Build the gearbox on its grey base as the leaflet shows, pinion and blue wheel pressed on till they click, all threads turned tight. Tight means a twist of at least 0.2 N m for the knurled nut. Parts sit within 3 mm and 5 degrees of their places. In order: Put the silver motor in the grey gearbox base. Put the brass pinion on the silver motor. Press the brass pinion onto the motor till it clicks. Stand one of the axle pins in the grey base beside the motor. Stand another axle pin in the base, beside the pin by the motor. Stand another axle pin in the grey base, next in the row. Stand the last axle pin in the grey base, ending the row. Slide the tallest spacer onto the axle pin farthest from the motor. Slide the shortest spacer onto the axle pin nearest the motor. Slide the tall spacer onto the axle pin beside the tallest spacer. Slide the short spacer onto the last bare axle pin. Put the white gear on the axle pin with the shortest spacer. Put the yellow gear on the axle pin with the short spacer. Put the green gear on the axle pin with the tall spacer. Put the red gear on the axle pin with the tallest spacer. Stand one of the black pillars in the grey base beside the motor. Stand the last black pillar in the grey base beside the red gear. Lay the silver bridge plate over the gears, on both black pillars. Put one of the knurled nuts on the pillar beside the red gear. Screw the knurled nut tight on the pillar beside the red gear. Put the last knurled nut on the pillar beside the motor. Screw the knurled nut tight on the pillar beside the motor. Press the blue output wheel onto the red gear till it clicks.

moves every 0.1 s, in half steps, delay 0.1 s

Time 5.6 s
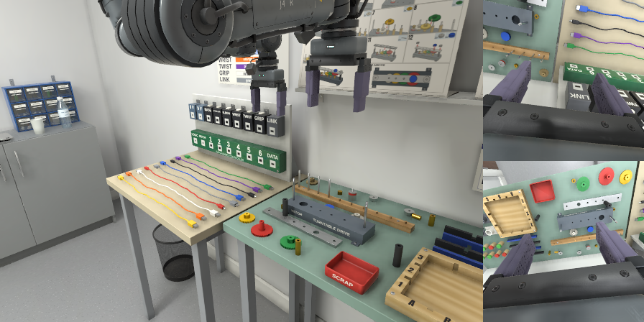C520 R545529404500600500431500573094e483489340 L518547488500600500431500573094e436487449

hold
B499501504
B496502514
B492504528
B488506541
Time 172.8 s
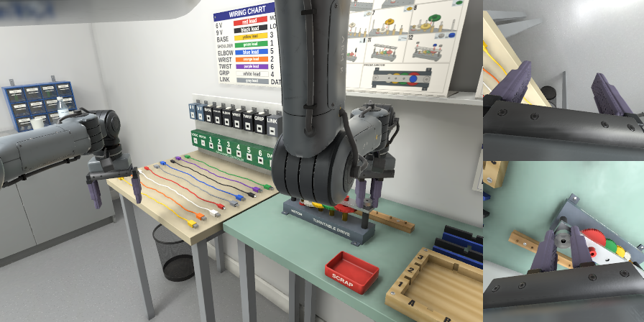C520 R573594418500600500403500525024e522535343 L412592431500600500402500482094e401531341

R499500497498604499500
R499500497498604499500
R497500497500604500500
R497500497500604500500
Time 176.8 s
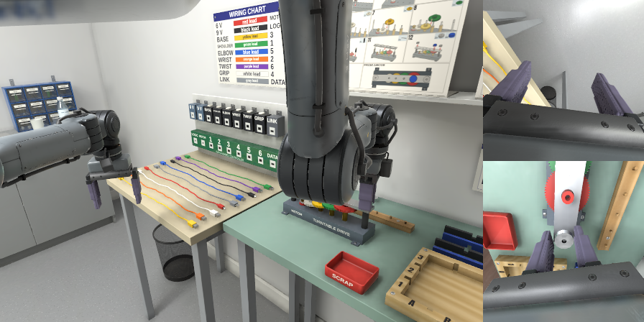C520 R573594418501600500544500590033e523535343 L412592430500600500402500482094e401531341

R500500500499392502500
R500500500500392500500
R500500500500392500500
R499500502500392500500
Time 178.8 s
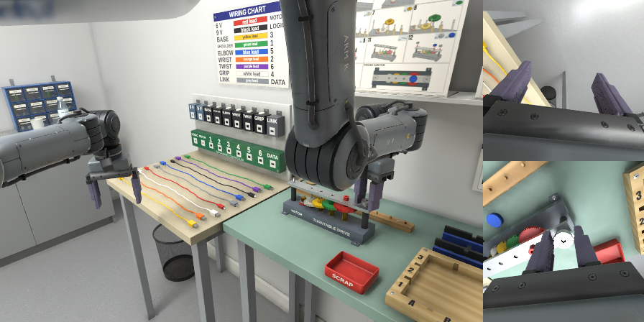C520 R573594418500600500553500415033e528533352 L412592430500600500402500482094e401531341

R500500500500400500500
R500500500500438500500e502500501
R502498501500478500500
hold
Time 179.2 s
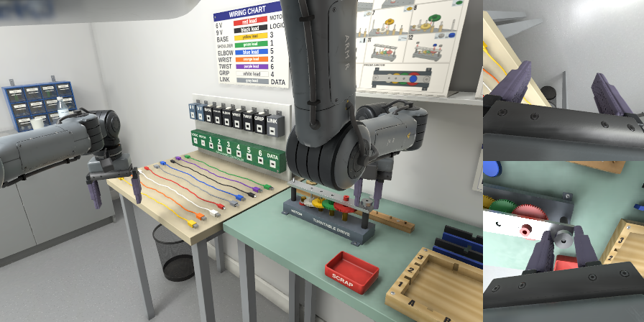C520 R573594418500600500591500459033e528533352 L412592431500600500402500482094e401531341

hold
R500500500500502500467
hold
hold
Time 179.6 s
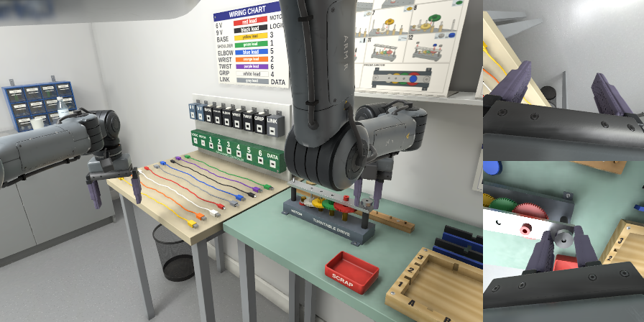C520 R573594418500600500591500459033e528533352 L412592430500600500402500482094e401531341

hold
hold
R500500500
R500500500500506500500
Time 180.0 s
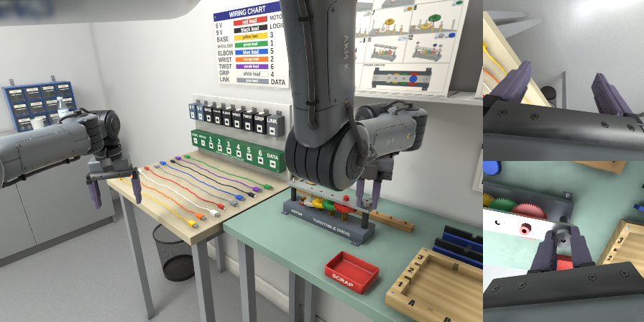C520 R573594418500600500591500459024e528533352 L412592430500600500402500482094e401531341

R500500500500546500500
R500500500500588500500
R500500500500604500500
R500500500500608500500
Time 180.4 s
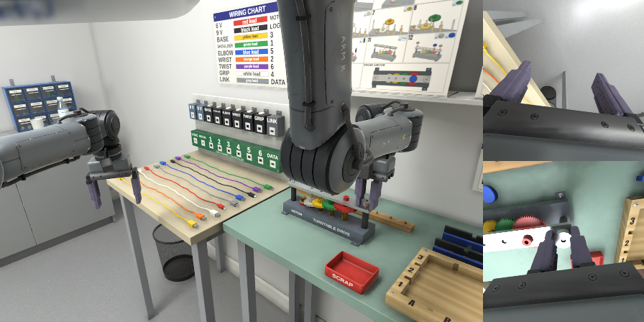C520 R573594418500600500564500424024e526534350 L411592430500600500402500482094e401531341

R500500500500610500500
R500500500500610500500
R500500500500608500500
R501500498500606500500
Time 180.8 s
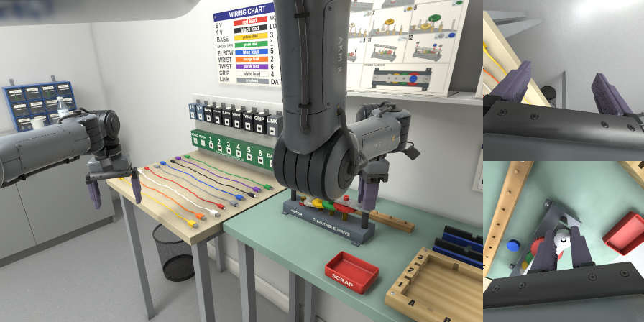C520 R573594418500600500486500401024e523535347 L411592430500600500402500482094e401531341

R501500498500608500500
R501500498498608499500
R501500498498608499500
R501500498500608500500
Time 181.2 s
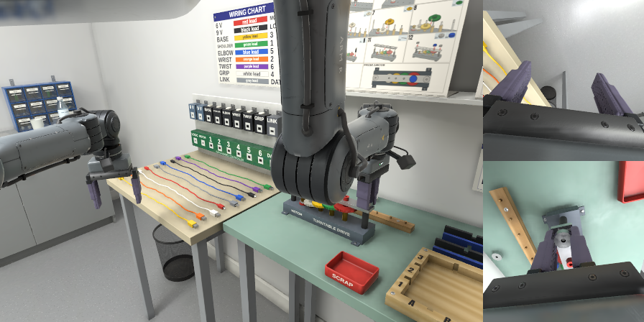C520 R573594418500600500412500452024e522535344 L412592431500600500402500482094e401531341

R499500497500608500500
R499500497498608499500
R499500497500608500500
R499500497500608500500
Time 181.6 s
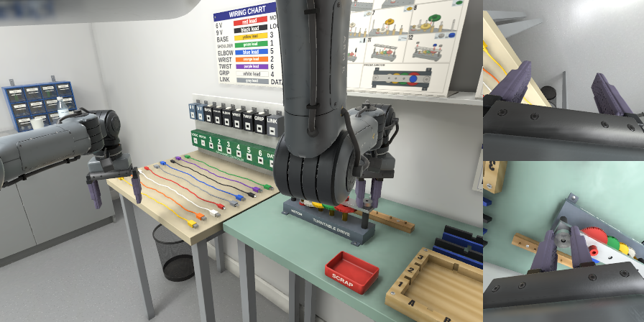C520 R573594418500600501405500533024e522535343 L412592431500600500402500482094e401531341

R499500497500608500500
R497500497499608502500
R497500497499608502500
R497500497499606502500
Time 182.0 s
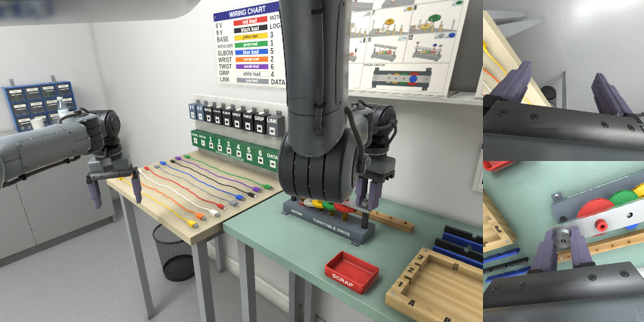C520 R573594418501600500451500587024e523535344 L412592431500600500402500482094e401531341

R496500499499608502500
R496500499500608500500
R496500499500608500500
R496500499499608502500
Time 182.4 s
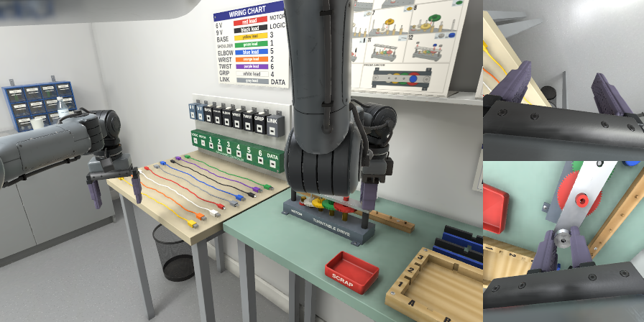C520 R573594418501600500531500595024e526534347 L412592431500600500402500482094e401531341

R498498499502608501500
R498498499502608501500e506496517
R498498499500608500500e504498510
R497498501500608500500e503500503
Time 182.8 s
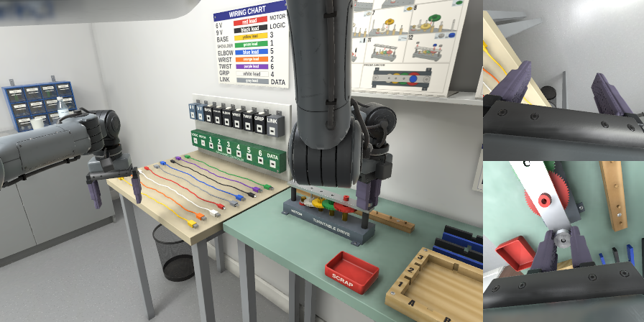C520 R573594418501600500591500541024e528534351 L412592431500600500402500482094e401531341

R497498501500608500500e501502498
R498498499500606500500e501502496
R500498500500608500500e502502501
R500498500500608500500e501502498
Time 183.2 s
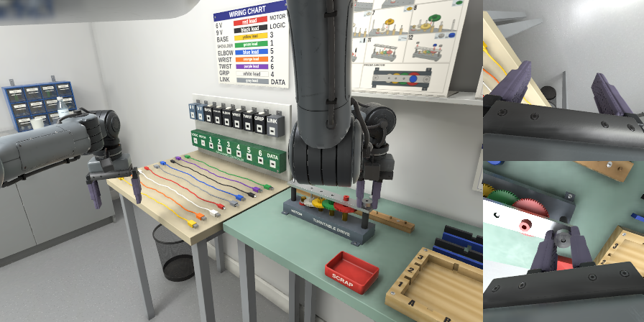C520 R573594418500600500592500460024e528533352 L412592431500600500402500482094e401531341

R500498500500608500500
R500498500500600500510e503500508
R500498500500562500509
R500498500500522500500
